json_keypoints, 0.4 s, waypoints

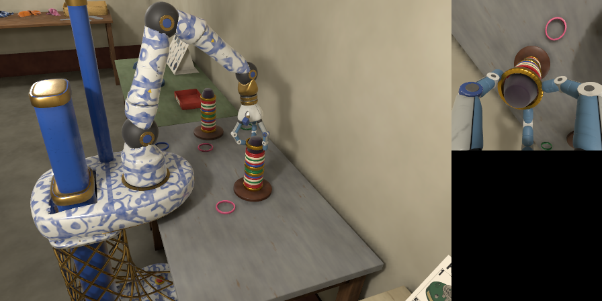R 448 2 210, 8 -16 -98, -47 86 -18, 66, tips 0 -53 151, 28 18 133, -30 20 133. Base. Camera -9 -991 837, 29 80 -52, 95 -33 2
{"arm": {"points": [437.5, 20.2, 328.1, 467.7, -35.4, 217.5, 427.5, 38.6, 202.4], "thumb": [0.0, -53.1, 151.0], "index": [27.9, 18.1, 132.8], "middle": [-29.8, 20.0, 133.1]}, "base": [0.0, 0.0, 0.000]}

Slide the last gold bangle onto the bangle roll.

{"arm": {"points": [436.6, 19.8, 314.1, 464.3, -29.3, 202.3, 430.9, 32.5, 189.7], "thumb": [0.0, -42.4, 150.7], "index": [26.4, 15.8, 132.1], "middle": [-26.8, 15.0, 132.0]}, "base": [0.4, 0.0, 0.000]}
